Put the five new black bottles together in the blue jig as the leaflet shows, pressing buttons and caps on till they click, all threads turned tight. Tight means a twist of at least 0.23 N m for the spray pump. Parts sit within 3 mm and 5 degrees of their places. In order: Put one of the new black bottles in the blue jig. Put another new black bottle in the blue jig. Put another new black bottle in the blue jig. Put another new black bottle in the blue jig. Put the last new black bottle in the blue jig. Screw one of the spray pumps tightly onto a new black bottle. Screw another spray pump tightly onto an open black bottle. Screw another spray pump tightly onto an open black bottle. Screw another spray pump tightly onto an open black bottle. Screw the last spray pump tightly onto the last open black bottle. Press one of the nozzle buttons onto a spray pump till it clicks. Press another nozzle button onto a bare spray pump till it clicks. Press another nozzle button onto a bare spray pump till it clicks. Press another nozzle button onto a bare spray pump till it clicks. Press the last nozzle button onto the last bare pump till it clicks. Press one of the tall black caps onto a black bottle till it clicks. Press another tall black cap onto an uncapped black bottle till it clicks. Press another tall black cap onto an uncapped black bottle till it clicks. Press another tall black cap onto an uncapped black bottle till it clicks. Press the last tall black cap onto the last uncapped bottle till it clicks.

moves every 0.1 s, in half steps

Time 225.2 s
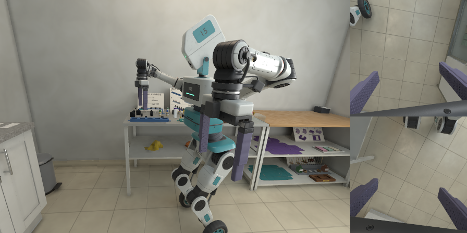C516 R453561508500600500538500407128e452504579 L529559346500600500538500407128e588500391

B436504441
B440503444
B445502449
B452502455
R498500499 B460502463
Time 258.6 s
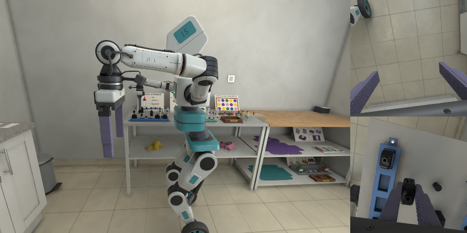C516 R421594621499600501484499599026e488541653 L455559365500600500510500400128e525500391

R534502411497514498500
R526502433498510499500e489504495
R516500457e492500497
Re492496497
R501500496
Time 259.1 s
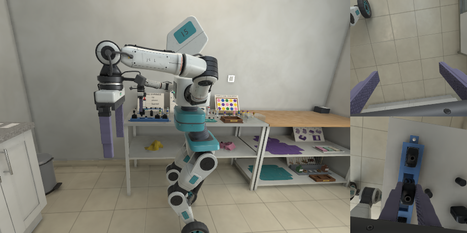C516 R426594608500600500490500599026e485542652 L455559365500600500510500400128e525500391

hold
hold
R498518499
R498536499
R498542499500498500500
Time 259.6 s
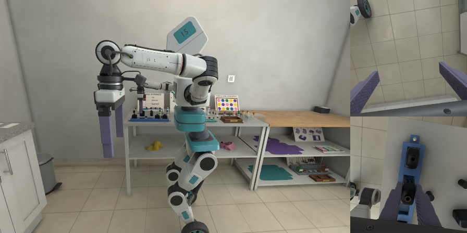C516 R426599608500600500490500599026e486543652 L455559365500600500510500400128e525500391

R500536500
R500530500
R500524500
R501522498
R500520500
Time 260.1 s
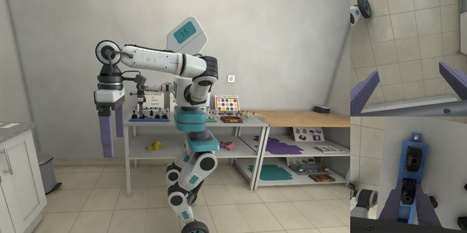C516 R426607607500600500489500599026e486544652 L455559365500600500510500400128e525500391

R500512500
hold
hold
R500502500500500500516
hold
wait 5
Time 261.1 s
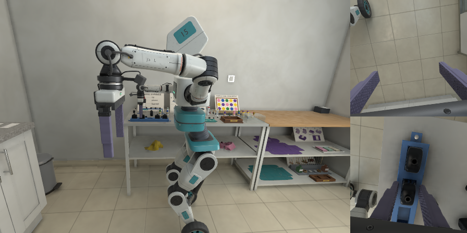C516 R426608608500600500489500599042e486545652 L455559365500600500510500400128e525500391

hold
R500488500
R500466500
R503450507500504500500
R507448517500514500500
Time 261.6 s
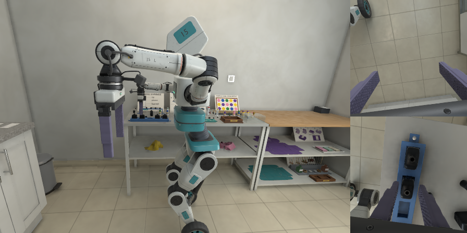C516 R426600609500600500492500600042e486543652 L455559365500600500510500400128e525500391

R516460539500534500503
R525472565500560500500
R532482582500576500500
R536488587500580500500
R536494587498580499500
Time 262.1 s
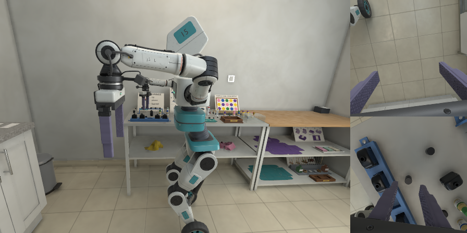C516 R434594628499600500552500586045e501535658 L455559365500600500510500400128e525500391

R535498589498582499500
R535500589501582498500
R534498586501578498500
R529500573500562500500
R522500555502540501500
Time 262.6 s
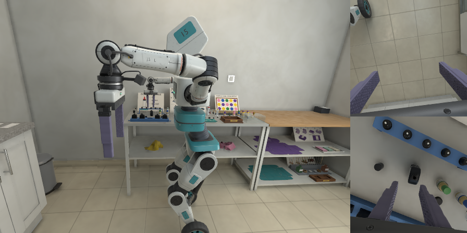C516 R442593651500600499594501533045e516524659 L455559365500600500510500400128e525500391

R514500532503520500500
R505500513501506498500
hold
R500500500500500500500
hold
R500512500
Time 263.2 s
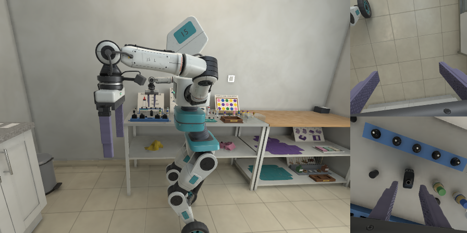C516 R444593654500600500596500528045e518523659 L455559365500600500510500400128e525500391

R500534500
R500552500
R499560502
R499554502
R500540500500498500500
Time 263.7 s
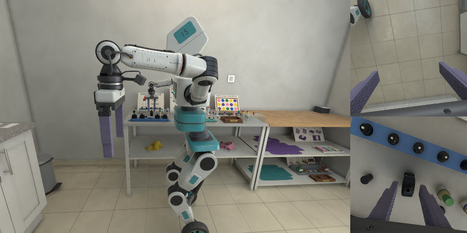C516 R443606654500600500596500528045e517524659 L455559365500600500510500400128e525500391

R500524500
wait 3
R500500500500500500460
R500500500500500500460
R500500500500500500460
hold
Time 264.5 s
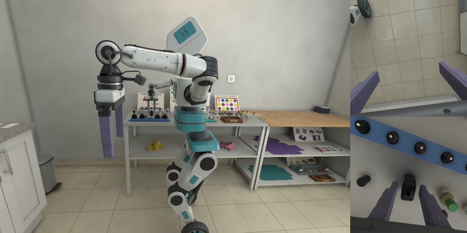C516 R443609654500600500596500529045e516524659 L455559365500600500510500400128e525500391

hold
R500500500500500500471
hold
hold
R500488497500498500500
R501466496500492500500
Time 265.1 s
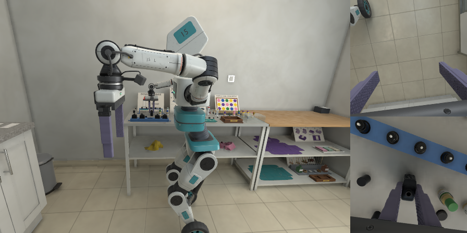C516 R443608654500600500596500529026e516524659 L455559365500600500510500400128e525500391

R501448478500474500500
R501444451500446500500
R502452428500424500500
R505466415500418500500
R504480409498418499500
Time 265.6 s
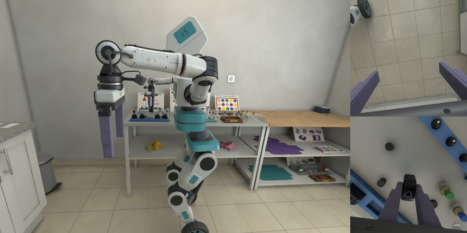C516 R444596639499600501567500574026e517524659 L455559365500600500510500400128e525500391

R503490406498418499500
R503494406498418499500
R502496408500420500500
R501500420498436499500
R502500440498460499500
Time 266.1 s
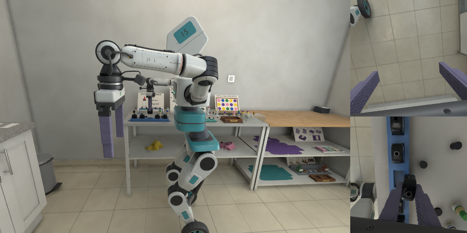C516 R445594614500600501500499600026e506532659 L455559365500600500510500400128e525500391

R501500464498480499500
R500500486499492502500
hold
hold
R502518501
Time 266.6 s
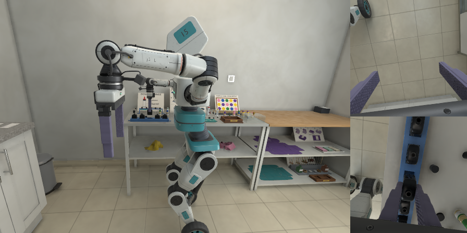C516 R445594610499600500490500600026e503534658 L455559365500600500510500400128e525500391

R502536501501502498500
R500540500
R500536500500502500500
R500530500
R500524500
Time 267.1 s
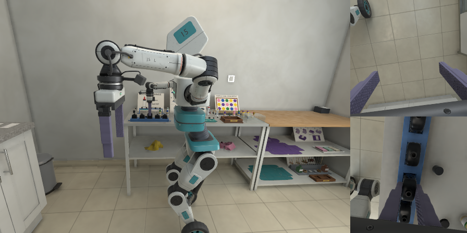C516 R446604610500600500492500600026e503535658 L455559365500600500510500400128e525500391

R500522500
R501520498
R500512500
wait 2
R500500500
hold
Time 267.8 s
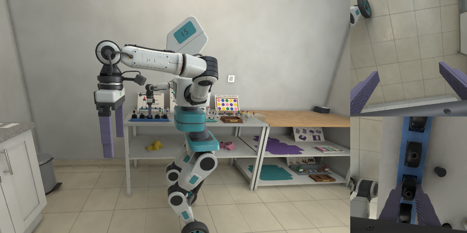C516 R446607610500600500492500600026e503535658 L455559365500600500510500400128e525500391

hold
hold
R500500500500500500516
hold
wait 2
R500490500
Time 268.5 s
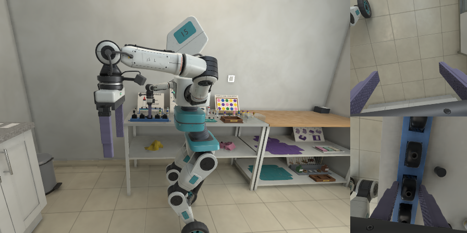C516 R446607610500600500492500600042e503535658 L455559365500600500510500400128e525500391

R500466500
R503446507
R509436526500496500500
R514442549498492499500
R521458577498486499500
